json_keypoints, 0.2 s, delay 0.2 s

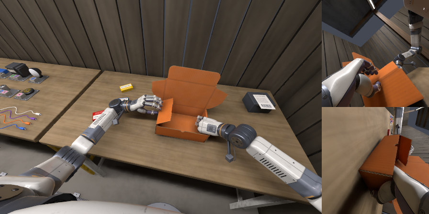R 537 -143 21, 70 -1 -72, 2 100 1, 5, tips 13 32 123, 21 52 125, 4 52 124, -12 53 121, -27 76 109. L 529 101 111, 4 -92 -38, -1 38 -92, 28, tips 15 -33 121, 21 -71 125, 4 -80 124, -12 -87 122, -28 -89 109. Base. Camera 126 13 592, 66 12 -74, 17 -99 0
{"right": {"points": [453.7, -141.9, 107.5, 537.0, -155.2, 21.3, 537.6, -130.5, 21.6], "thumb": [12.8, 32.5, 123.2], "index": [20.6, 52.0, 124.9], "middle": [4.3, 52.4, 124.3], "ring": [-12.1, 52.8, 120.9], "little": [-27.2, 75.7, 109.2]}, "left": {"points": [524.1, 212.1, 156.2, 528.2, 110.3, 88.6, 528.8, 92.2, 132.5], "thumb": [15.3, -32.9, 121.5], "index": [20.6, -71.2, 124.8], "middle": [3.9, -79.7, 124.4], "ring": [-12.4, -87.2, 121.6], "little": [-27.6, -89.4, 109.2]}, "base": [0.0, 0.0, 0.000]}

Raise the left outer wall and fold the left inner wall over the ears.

{"right": {"points": [452.8, -138.4, 98.4, 537.1, -151.3, 13.4, 537.8, -131.0, 13.4], "thumb": [15.0, 49.1, 117.4], "index": [19.6, 42.8, 121.9], "middle": [4.5, 48.5, 122.5], "ring": [-12.5, 52.3, 120.6], "little": [-27.0, 75.6, 109.2]}, "left": {"points": [525.1, 210.0, 154.9, 528.8, 113.7, 73.5, 529.7, 84.3, 145.4], "thumb": [15.4, -8.0, 124.6], "index": [21.3, -80.0, 125.5], "middle": [3.8, -80.6, 125.5], "ring": [-12.4, -82.7, 121.6], "little": [-27.6, -86.8, 109.2]}, "base": [0.0, 0.1, 0.000]}
